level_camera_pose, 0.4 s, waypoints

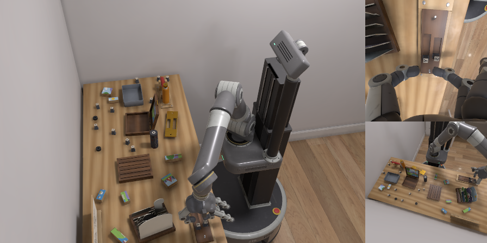R 78 1344 793, 0 100 0, 98 0 19, 28, tips 0 -27 158, 30 124 157, 0 25 160, -30 125 157. Base. Camera 1433, 1 71 71, 100 -1 0
R519836448500600500598500519028t500500500i500500500m500500500r500500500 B500500500

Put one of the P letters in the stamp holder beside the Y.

R519836448500600500598500519129t500445521i500470520m500559519r500470520
